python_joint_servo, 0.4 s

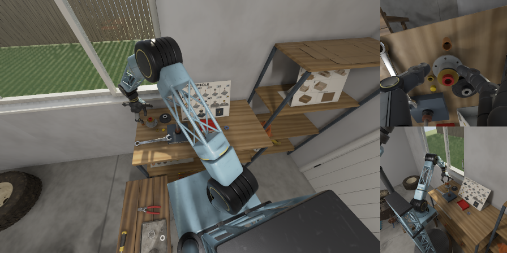R joints -19 47 9 86 -11 50 58, 747 309 104, -2 -4 -100, 90 -44 0, 52, tips 0 -39 176, 30 120 161, 0 37 178, -30 120 161. Torso joints 531. Camera 10 179 854, 57 -20 -80, -33 -94 0
arm.servo_j([-0.336, 0.823, 0.151, 1.496, -0.187, 0.872, 1.015])
arm.gripper.move(0.052)
arm.move_thumb(0.000, -0.039, 0.176)
arm.move_index(0.030, 0.120, 0.161)
arm.move_middle(0.000, 0.037, 0.178)
arm.move_ring(-0.030, 0.120, 0.161)
torso.move(0.531)

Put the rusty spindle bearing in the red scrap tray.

arm.servo_j([-0.342, 0.704, 0.103, 1.638, -0.246, 0.981, 1.032])
arm.gripper.move(0.054)
arm.move_thumb(0.000, -0.040, 0.176)
arm.move_index(0.030, 0.124, 0.157)
arm.move_middle(0.000, 0.038, 0.178)
arm.move_ring(-0.030, 0.124, 0.157)
torso.move(0.532)
